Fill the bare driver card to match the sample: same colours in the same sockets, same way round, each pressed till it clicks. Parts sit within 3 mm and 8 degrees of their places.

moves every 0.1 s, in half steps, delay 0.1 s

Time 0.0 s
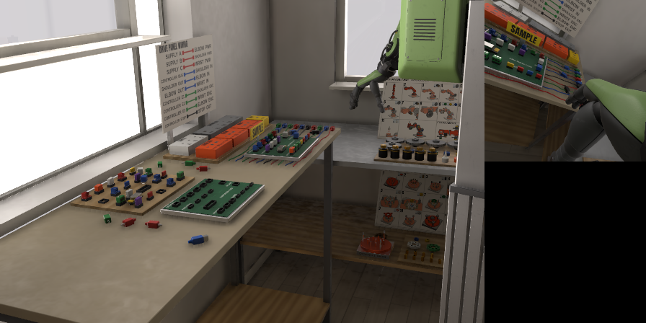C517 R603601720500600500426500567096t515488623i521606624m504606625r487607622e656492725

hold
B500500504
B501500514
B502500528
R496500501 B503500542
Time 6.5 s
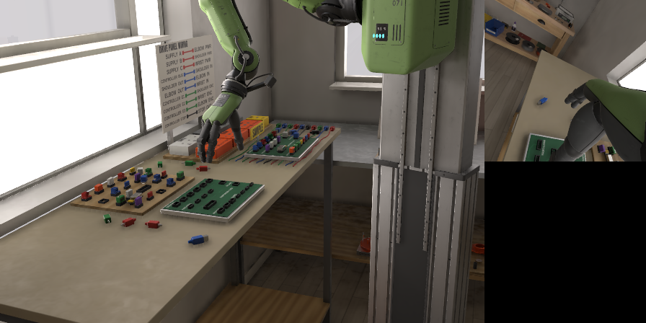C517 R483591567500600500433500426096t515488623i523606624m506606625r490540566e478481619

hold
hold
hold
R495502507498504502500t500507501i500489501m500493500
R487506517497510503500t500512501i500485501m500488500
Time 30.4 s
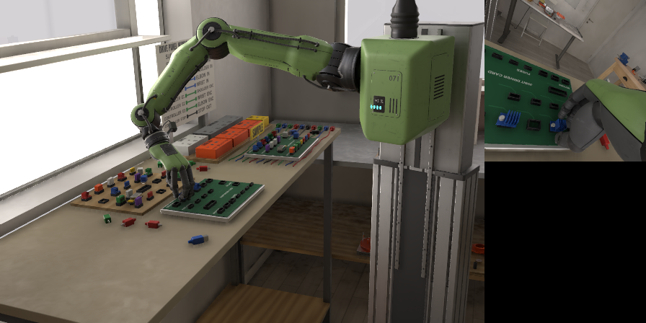C517 R453625587503600493566493426021t515529624i524568626m507563625r490541560e478530631

R500494500r500500504
R500482500r500500503e500484500
R500464500e500466498
R502450500e500452500
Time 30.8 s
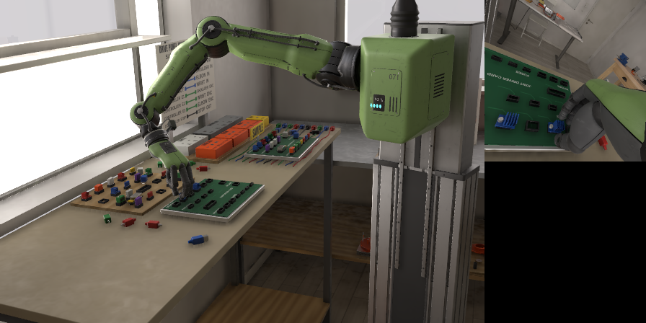C517 R452622587503600493566493425022t515528624i523566625m507565625r490540565e478529631

R502446500e500450500
R502450502e500452500
R502460502e500456500
R502476502e500474500
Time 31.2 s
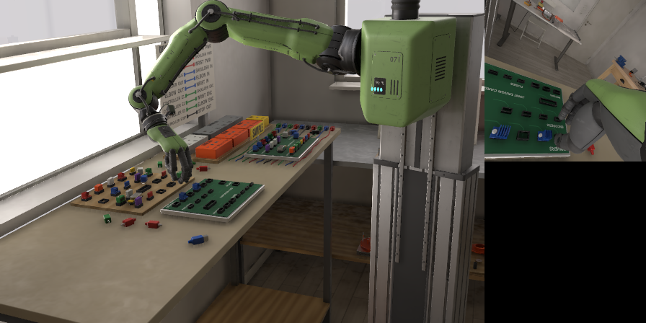C517 R452612587503600493566493426022t515528624i523566625m507565625r490540566e478519631

hold
hold
R498500498
hold
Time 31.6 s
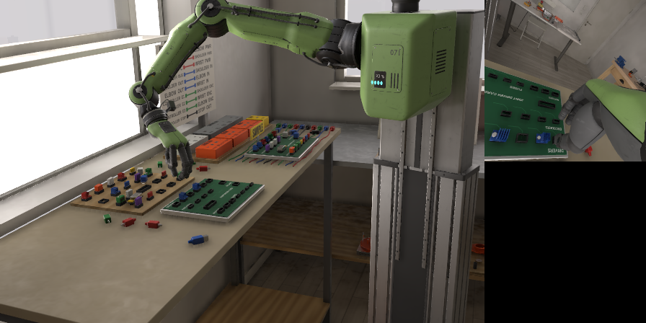C517 R453610587503600493566493426022t515528624i523566625m507565625r490540566e478515631

hold
R502492500
R502480500e500480498
R500464500e500464498
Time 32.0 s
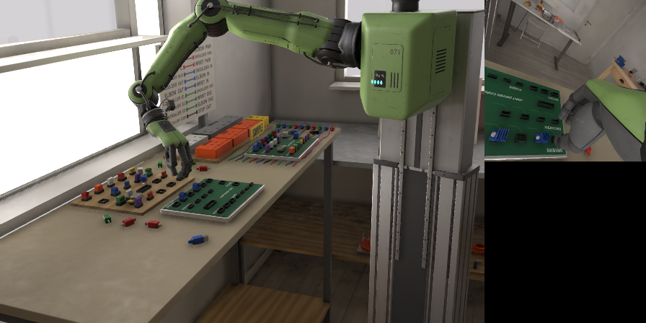C517 R453609587503600493566493426022t515528624i523566625m507565625r490540566e478515631

R500454500e500456500
R502452500e500454500
R502462500e500462500
R502480500e500480500
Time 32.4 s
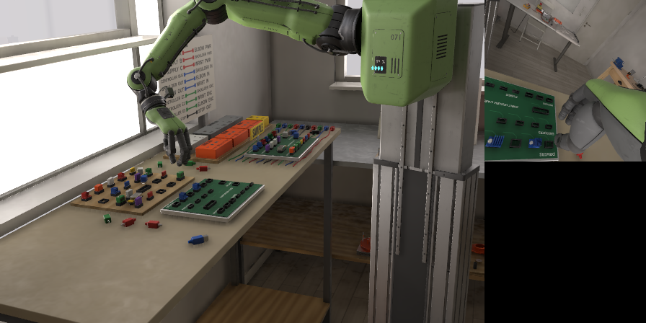C517 R453600587503600493566493426022t515528624i523566625m507565625r490540566e478507631

hold
hold
hold
R500498500
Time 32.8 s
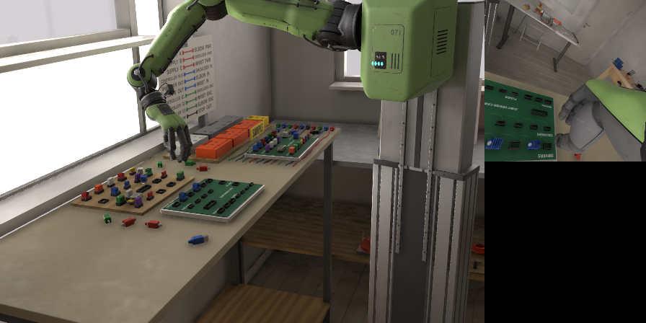C517 R453599587503600493566493426022t515528624i523566625m507565625r490540566e478504631

R500498500t500496500i500503500m500503500
R497500503502504500500
R492502508502510500500
R483504516503520497500
R478504521505526495500
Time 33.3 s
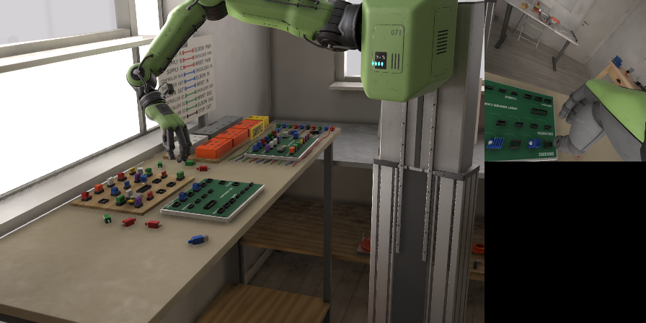C517 R452599588503600494564493423029t514525624i523569625m507568625r490540566e478504631

R471506527505534495500
R464508531505542495500
R461510536507548494500
R459512538507550494500
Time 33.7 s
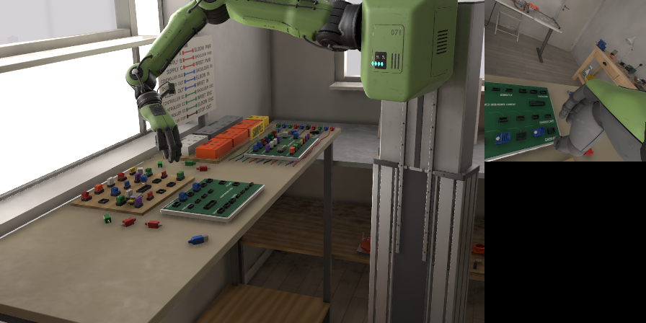C517 R446600593506600496544494410029t514524624i523569625m507568625r490540566e479507637

R457512538507550494500
R457512538505550495500
R457510538505550493500
R460512540505552493500
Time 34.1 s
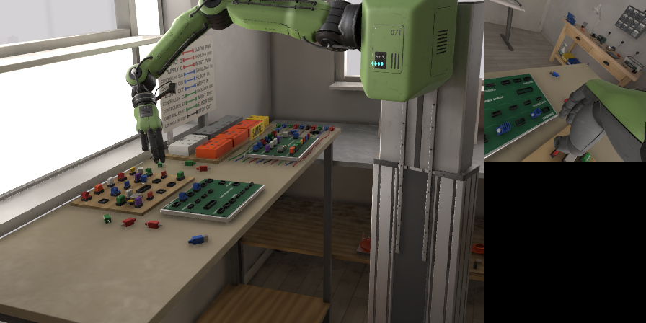C517 R438602601510600498509497400029t514524624i523569625m507568625r490540566e481511643

R458512540503550495500
R458512540501550496500
R458510540501552496500
R458510540501552496500
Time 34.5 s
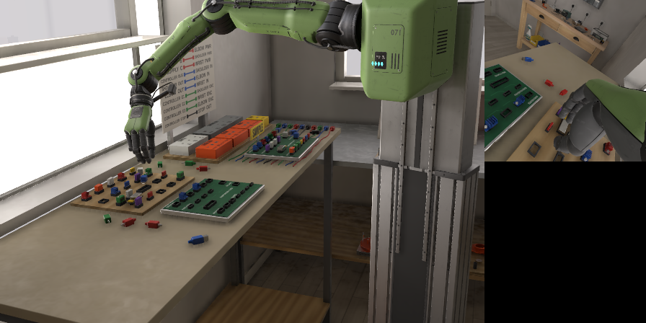C517 R429605610513599496473499404029t514524624i523569625m507568625r490540566e483515649

R458510540499550496500
R460510542500550498500
R460510542498550498500
R463510543496552499500
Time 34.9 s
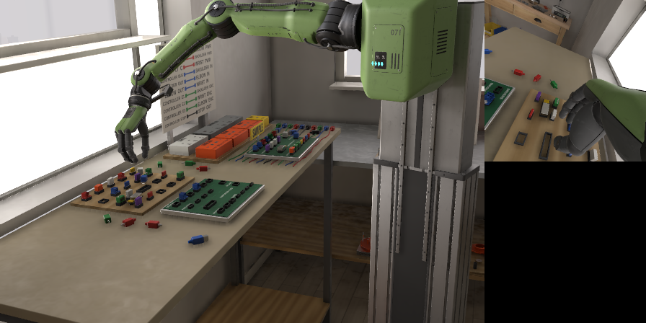C517 R421607618514599490440500420029t514524624i523569625m507568625r490540566e485518652

R463508543496552499500
R463508543494550499500
R463506543494550501500
R465506543493550504500
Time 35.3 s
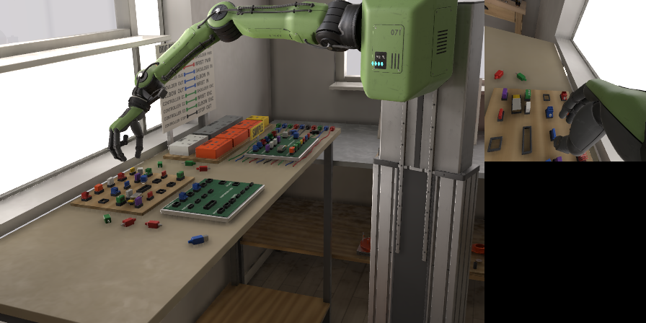C517 R413609627510598482415499447029t514524624i523569625m507568625r490540566e486521656

R468508538493548504500
R473508533495544503500
R479508527497536505500
R483504522497528507500
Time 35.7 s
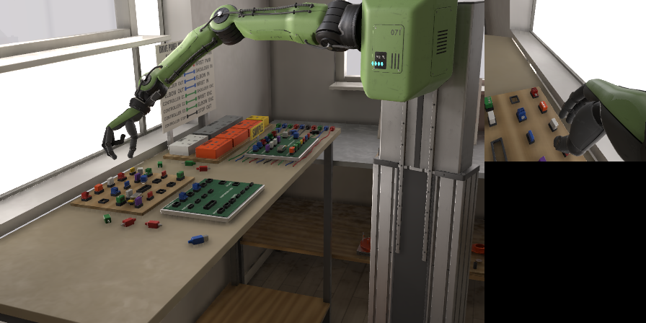C517 R406610635501597475402496479029t514524624i523569625m507568625r490540566e488523658

R489502515499520504500
R492500508499512504500
R497500503500506502500
hold
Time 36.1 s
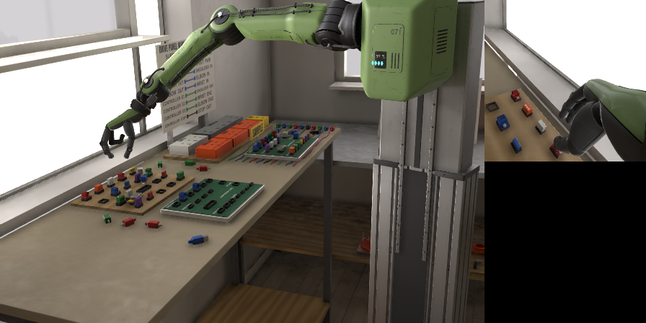C517 R403611638494596474400492494029t514524624i523569625m507568625r490540566e488524658

hold
hold
R502502500
R502514500e500514500
R500532500e500532500
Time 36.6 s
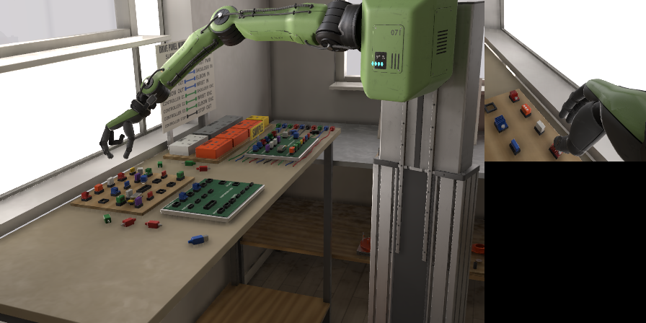C517 R403611638493596474400492495029t514524624i523569625m507568625r490540566e488524658

R498546500e500546500
R498548500e500548500
R498538500e500540500
R500522498e500524500
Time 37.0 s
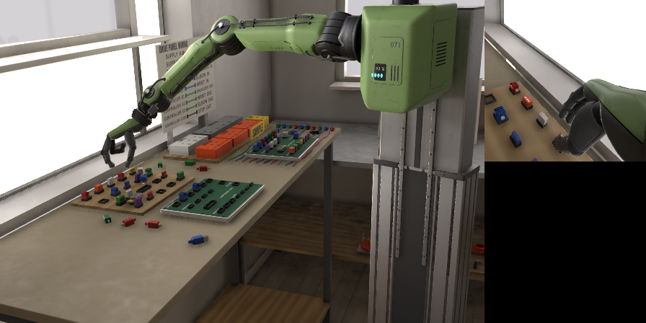C517 R403619639493596474400492495029t514524624i523569625m507568625r490540566e488532658

hold
hold
hold
hold
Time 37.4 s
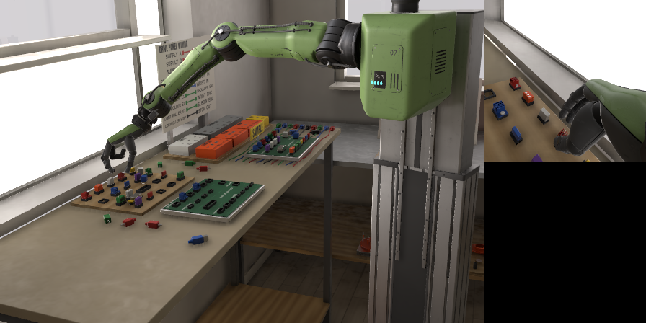C517 R403622638493596474400492495029t514524624i523569625m507568625r490540566e488535658

R500502502502502502500t501501500
R504516499510508506500t501505500i500496500m500496500
R508528498514514509500t500505500
R506524499512512508500t500504500i500496500m500496500
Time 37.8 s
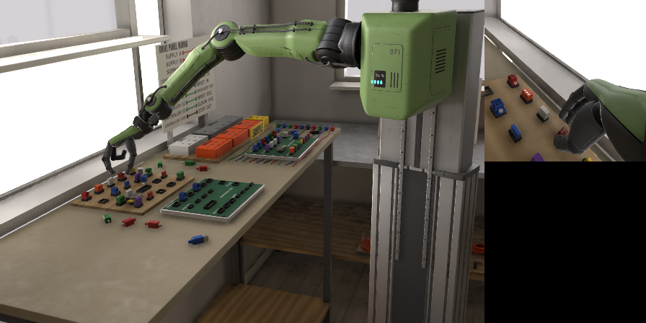C517 R403624639490597478401489498024t515527624i523567625m507566625r490540566e488535658

Rt500504500i500496500m500495500
Ri500496500
Rt500503500i500496500m500495500
Rt500503500i500496500m500495500
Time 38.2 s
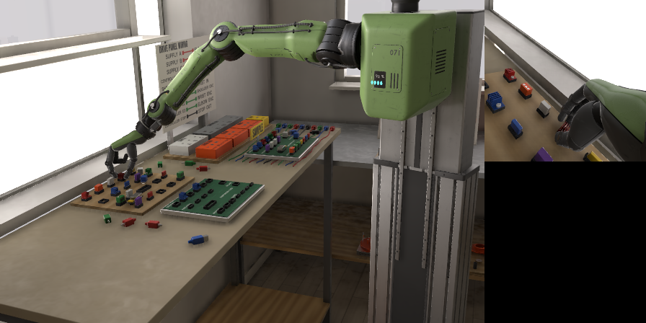C517 R403627639487598483401487502014t515532624i523562625m507561625r490540566e487535657

Rt500504500i500496500m500495500
Ri500496500m499500500
Rt500499500i500496500
R502500498i500496500
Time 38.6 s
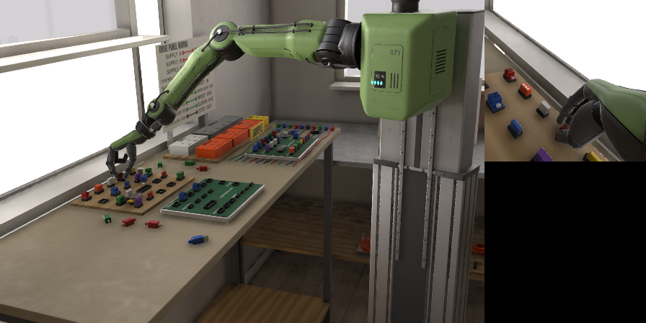C517 R403626639487598483401487502009t515534625i523557625m506559626r490540566e487534657

Ri500495500
Ri500495500
Rt500507499i500499499m500497499
Rt501513496i499497497m500494497r500500497
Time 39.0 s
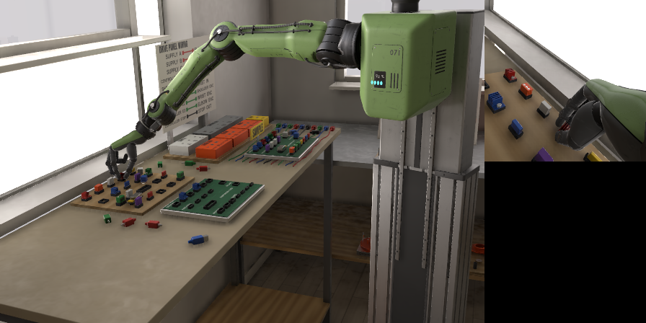C517 R403627639487598483401487502008t515533624i524551625m506560626r490540566e487534657

Rt501515496i499497498m500493497
R502494498t500509497i499498499r500500497
R500484498r500500497e500484500
R500468500m500492497e500470500
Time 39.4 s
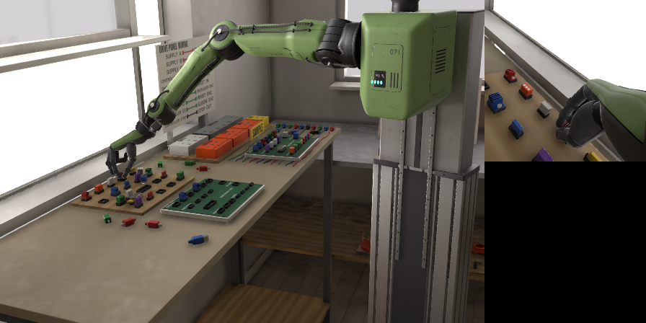C517 R403626638487598482401487502003t516537624i523551624m506559625r490540562e487534657

R502454500t500509497i500497499r500500497e500460502
R502442500e503454503
R504442499500502500500i500498499r500501497e503454503
R504444501e500454502
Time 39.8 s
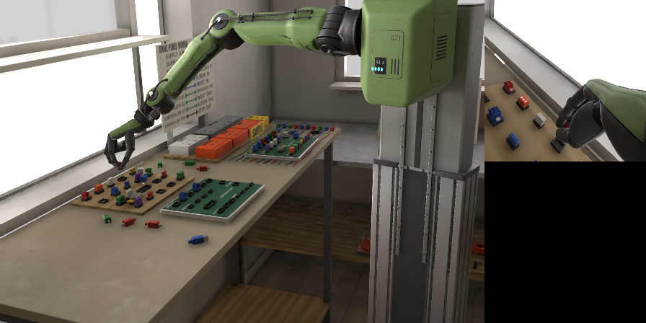C517 R403616638487597482401487501003t516537624i523550624m506559625r490540559e487526657

R506448501e500454500
R504448501r500501499e500454500
R506448499e500454500
R506454499e500454498
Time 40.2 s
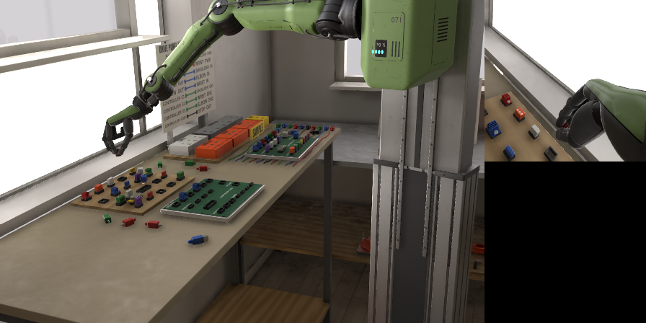C517 R403606638487597482401487502003t516537624i523550624m506559625r490542557e487516657

R506468499i499499500r500501499e500462498
hold
R500498500
hold
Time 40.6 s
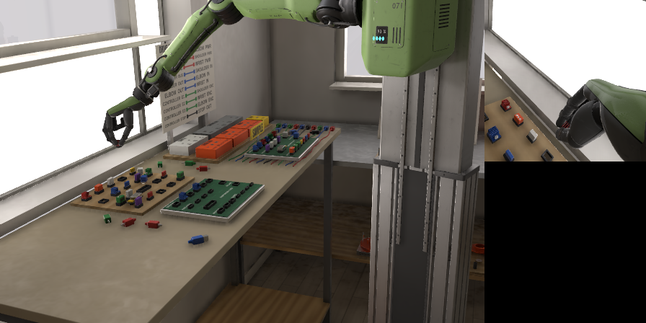C517 R404601638487598482401487502003t516537624i523551624m506559626r490543556e487509657

hold
hold
R510502492496496499500
R519506483492494500500
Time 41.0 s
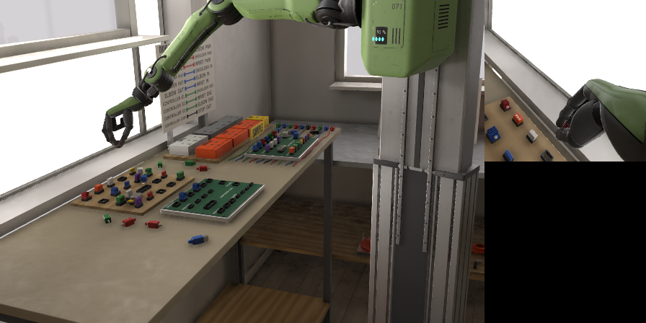C517 R403601638487598482401487502003t516537624i523551624m506559626r490543556e487509657

R528514469492494502500
R533518458495494505500
R546526449502496508500
R558532446508498508500
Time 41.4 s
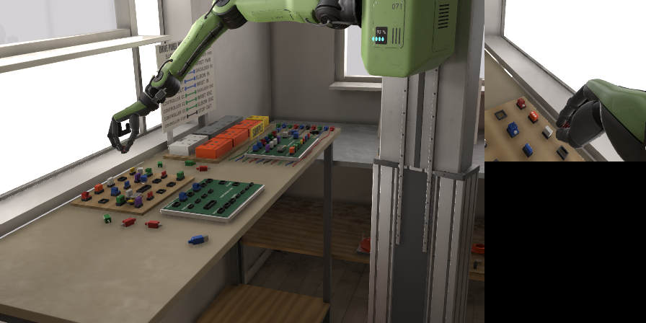C517 R409604631486596477401485499003t516537624i523551624m506559626r490543556e490512661

R565528444510498510500
R569518443510500510500t499511497i500497499m499491496
R573508441510502510500t499509497i500498499
R579502439510500508500t499511496
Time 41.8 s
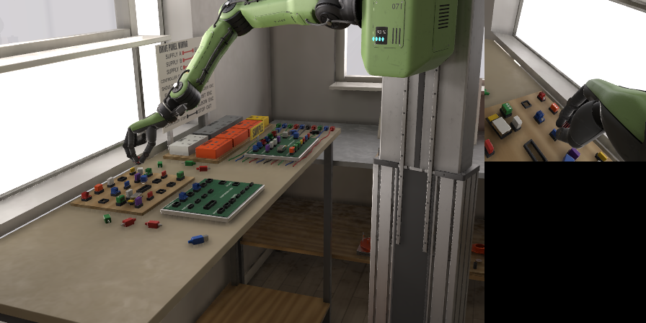C517 R422610620479597485402478497003t516537624i523551624m506559625r490543556e494518666

R587504439505500503500t499512495i499498499m500490495
R592510444500502498500t499514495i499497499
R592518444495504495500m500489495
R586520446492504494500
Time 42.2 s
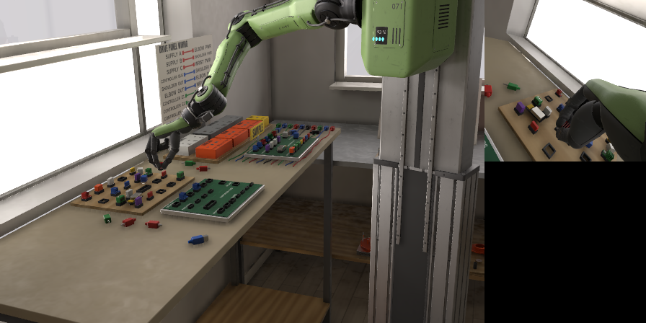C517 R440611608477597488403477498002t516537623i523550624m506559625r490543556e501528670

R578522445490502492500
R567522450492500490500
R547528463494502491500t499512496i500498499m499490495
R530532477496502493500t498508497i500499500m499491496
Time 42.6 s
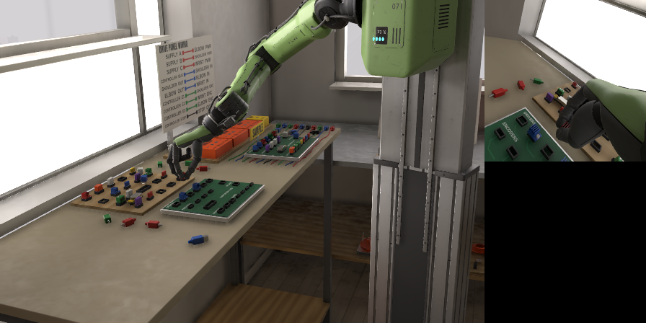C517 R456615597483597483402483501002t516537624i523550624m506559625r490543556e514549672

R512530491499502494500
R503522497499502496500
R500512500m500492496
hold
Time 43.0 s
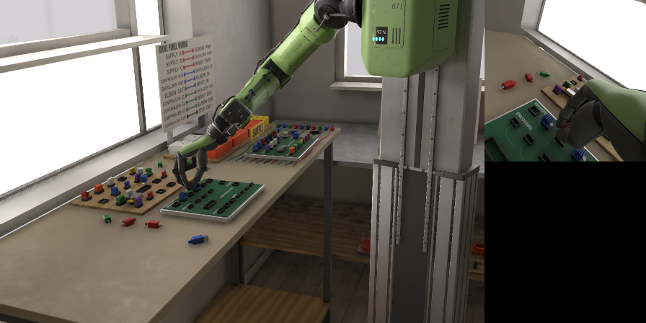C517 R458621595486597482401486503003t515536624i523550624m506559625r490543556e521560669

hold
Rt499510497
hold
Rt499511496m500491496
R500498502502500500500
Rt499512496m500490496
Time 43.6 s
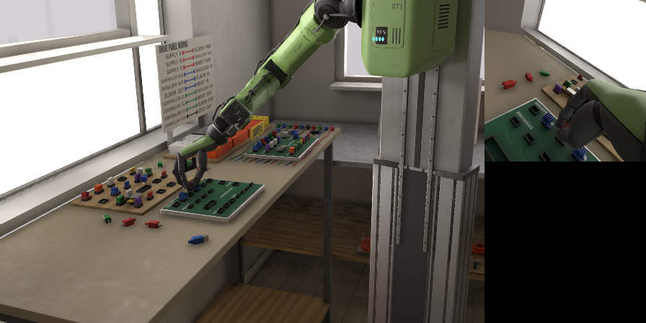C517 R458621595486597482401486502003t515536624i523550624m506559625r490543556e522560668

R500500500i499498499
hold
Rm499489495
R500502498504502499500
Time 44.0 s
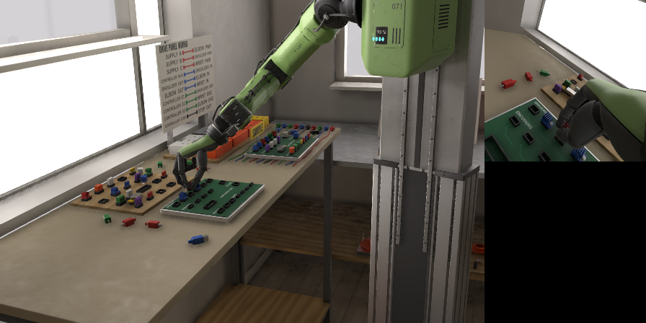C517 R458621595486597483401486502003t515537624i523550624m507559626r490543556e522560668

R499510496510502498500
R499514496512502497500
R500514498
hold
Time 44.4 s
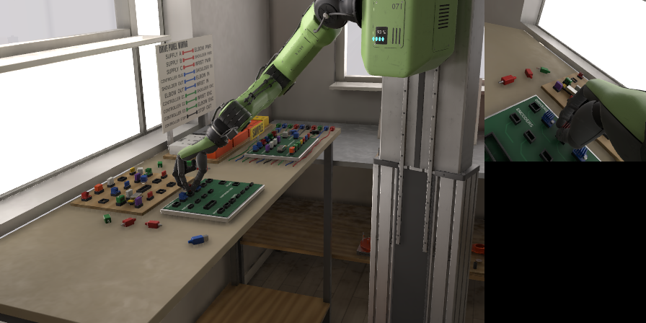C517 R458623595487598488401487503002t515537624i523550624m506559625r490543556e523565665

R500504502
R500500502500500500500
R500500500
hold
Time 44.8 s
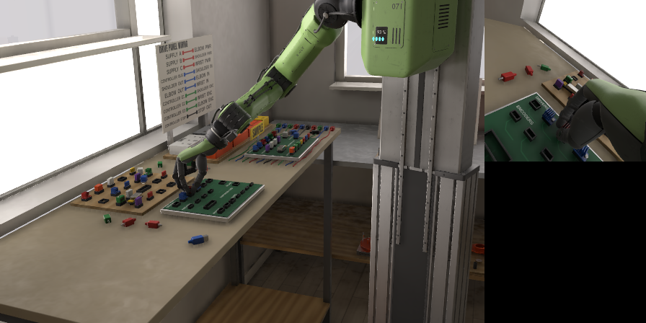C517 R458624595487599489401488503002t515537624i523550624m506559626r490543556e524566665

R500502500
R498508502t499513496
R498512502500500498500
R498514502
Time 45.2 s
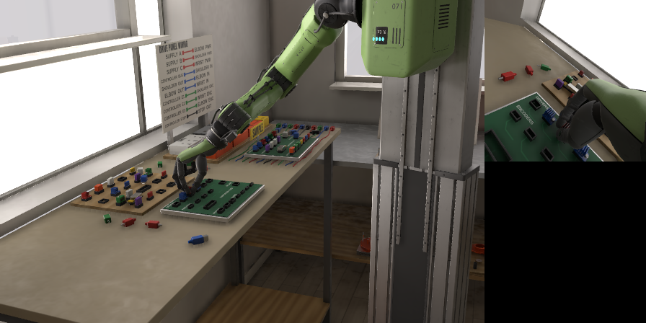C517 R458624595487599489401488503002t515536624i523550624m506558625r490543556e524566664

R499514504t499515495i500498499m499488494
R497514505t499517494i500497499m499487494
Rt500519493i499495498m500486493
Ri499496498
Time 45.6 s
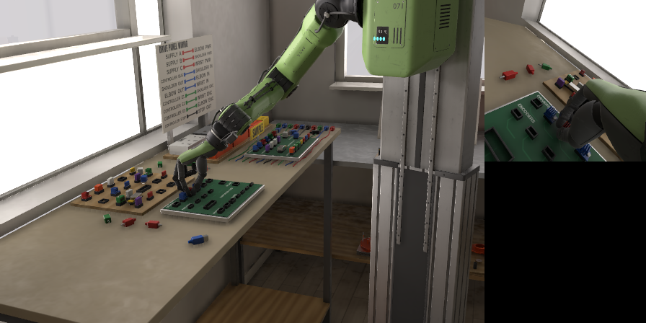C517 R458625595488599488401488502001t515538624i523549624m505558625r490543556e525567664

Ri499497499
R497508503t499509497i500498499m499493497
R498502498t499500500i500499500m499500500
R497500497t499498500i500501500m499501500
Rt500497500i500503500m499502500
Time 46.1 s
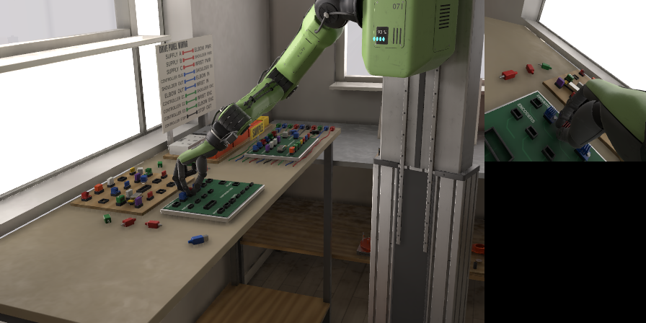C517 R458625595488599489401488503003t516536624i523549624m506560625r490543556e525567664

Rt500497500i500505500m500503500
R500500500t500494500i500512501m500507500r500499502
Rt500493500i500512501m501504500r500499505
Rt500496500i501510501r500499505
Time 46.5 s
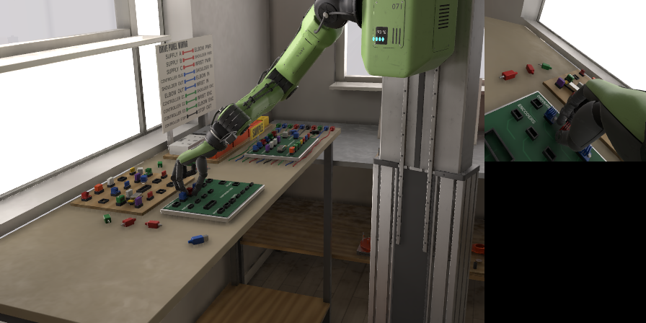C517 R458625595488599489401488503015t515531624i523557624m506565625r490542557e525567664

R500496500i501508501r500499506
R500482498i501508502r500499505e500484498
R500468498i500504501r500499504e502468498
R500458498i500499500e502458498
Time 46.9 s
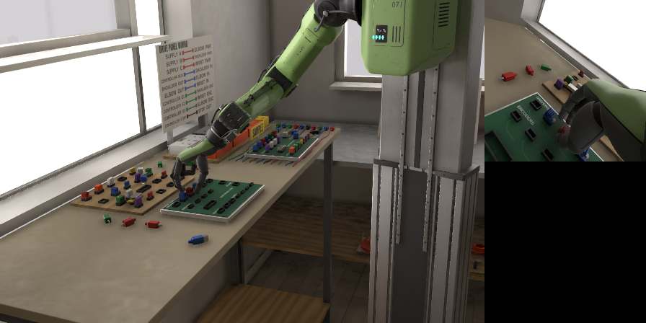C517 R458623595488599489401488503023t515528624i524567625m506566625r490541564e525566664

R500464502e500464500
R500478502
hold
hold
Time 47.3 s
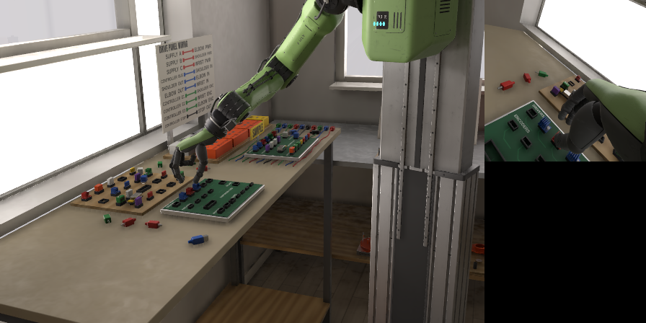C517 R458617595488599489401488503022t515528624i524565625m506566625r490540566e525558664

R500500498
hold
R500500500t500497500i500503500m500502500
R497500505500504500500t500494500i500506500m500506500
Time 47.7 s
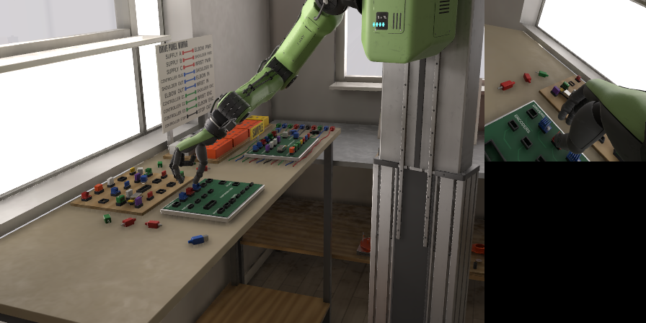C517 R458617595488599489401488503022t515528624i524565625m506566625r490540566e525559664

R492500510500510500500
R483500516502520498500
R478500521502528498500
R471498527500536498500
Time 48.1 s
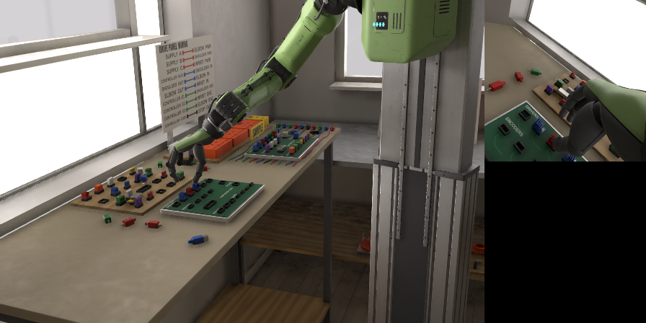C517 R456617597488599490401489513033t515523624i524571625m506572625r490540566e524559663

R465498535500542498500
R459498538500548498500
R458500540502550498500
R458500540502552498500
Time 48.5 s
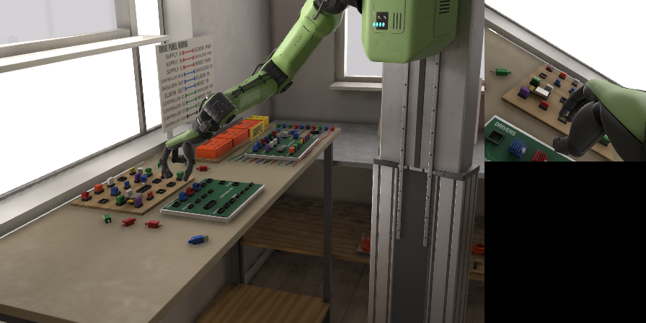C517 R448617604487599494410490542034t515523624i524571625m506572625r490540566e521561658

R460500540500552500500
R462498539500552500500
R462498541500552500500
R462498539500552500500
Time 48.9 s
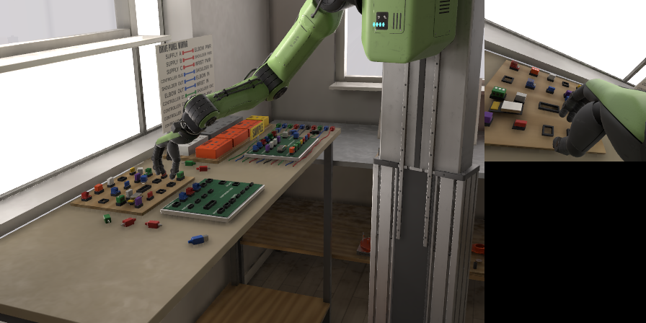C517 R440618612486599499431491572034t515523624i524571625m506572625r490540566e516564650

R462498539500552500500
R462498539500552500500
R462498541498552502500
R463498543499552504500
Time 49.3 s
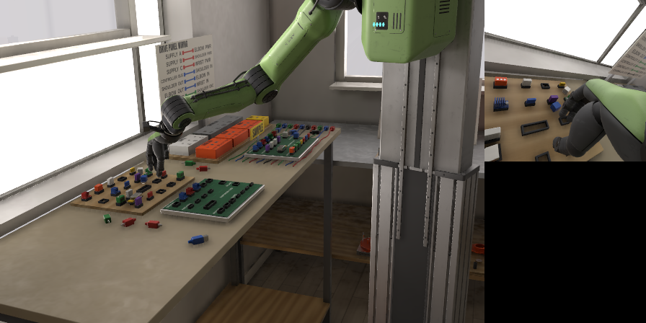C517 R432618620487599504463492592034t515523624i524571625m506572625r490540566e509564640

R463500545497552505500
R465502545495546507500
R466504540496540509500
R475510532495530507500
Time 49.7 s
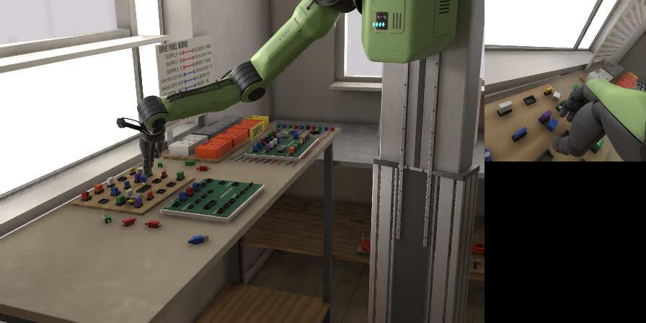C517 R424619629485599506497493600034t515523624i524571625m506572625r490540566e501560630

R486516520495520503500
R496518509496512501500
R500514502496506501500
R502508500498504500500
